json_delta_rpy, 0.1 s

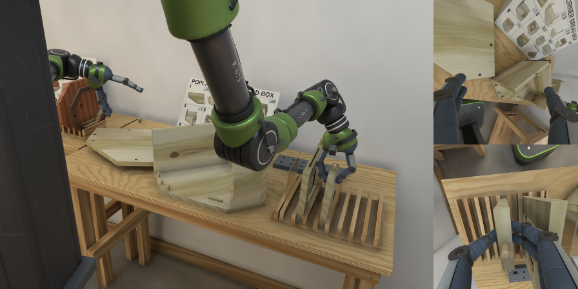R 520 -528 149, 0 2 -100, 26 96 2, 14, tips 0 -17 144, 12 14 146, -12 14 146. L 709 173 260, 26 -57 -78, 5 -80 60, 126, tips 0 75 145, 12 -74 147, -12 -74 147. Base. Camera -421 -355 654, 90 15 -42, 18 -98 2

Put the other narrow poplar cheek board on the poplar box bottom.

{"right": {"position": {"x": 0.0, "y": -0.1, "z": 6.0}, "grip": 0.00}}
